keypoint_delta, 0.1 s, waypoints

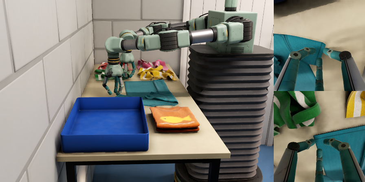R -59 460 1694, 0 100 0, 79 0 -61, 27, tips 0 -22 147, 19 11 147, -19 11 147. L -113 459 1375, 1 100 1, -94 1 -34, 26, tips 0 21 146, 18 -10 147, -19 -11 147. Base. Camera 506, 0 31 95, 100 -1 0

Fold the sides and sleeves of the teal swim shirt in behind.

R500522500503501497496501503t500499500i500500500m499500500 L499522500495499498503499502t500500500i500500500m500500500 B500500500
